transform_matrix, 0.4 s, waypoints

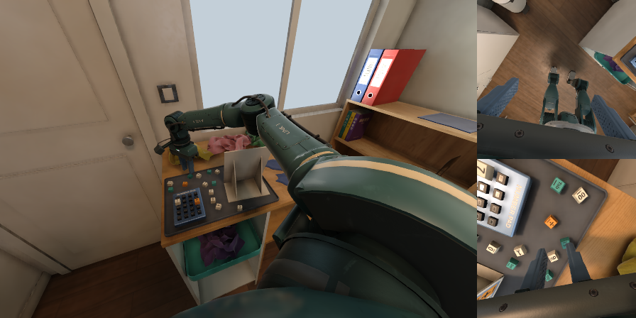R 591 -306 72, -1 0 -100, 98 18 -1, 30. L 380 170 335, 0 0 -100, 0 -100 0, 110. Base. Head -48 36. Camera 88 -65 499, 54 -60 -59, -74 -67 0
right matrix: -0.179 0.984 -0.008 0.591 0.984 0.179 0.000 -0.306 0.001 -0.008 -1.000 0.072; gripper: 0.030
left matrix: 1.000 0.000 0.001 0.380 0.000 -1.000 0.000 0.170 0.001 0.000 -1.000 0.335; gripper: 0.110
base: 0.000 0.000 0.000
head: -0.837 0.630

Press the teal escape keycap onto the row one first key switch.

right matrix: -0.247 0.969 -0.001 0.606 0.969 0.247 -0.007 -0.313 -0.006 -0.003 -1.000 0.061
left matrix: 1.000 0.000 0.000 0.380 0.000 -1.000 0.000 0.170 0.000 0.000 -1.000 0.335
